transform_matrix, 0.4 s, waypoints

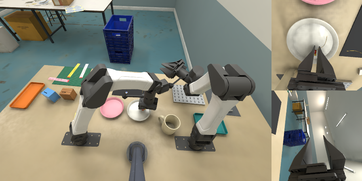R 446 -139 184, 65 75 15, -18 -4 98, 40. L 251 -9 25, -2 3 -100, 98 -19 -3, 12. Camera -86 3 638, 61 2 -80, 4 -100 0
right matrix: -0.739 -0.184 0.648 0.446 0.664 -0.036 0.747 -0.139 -0.114 0.982 0.148 0.184; gripper: 0.040
left matrix: 0.188 0.982 -0.023 0.251 0.982 -0.188 0.026 -0.009 0.021 -0.028 -0.999 0.025; gripper: 0.012

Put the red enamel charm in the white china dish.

right matrix: -0.739 -0.184 0.648 0.446 0.663 -0.036 0.747 -0.139 -0.114 0.982 0.148 0.184
left matrix: 0.188 0.982 -0.021 0.252 0.982 -0.188 0.021 -0.010 0.017 -0.025 -1.000 0.024; gripper: 0.030
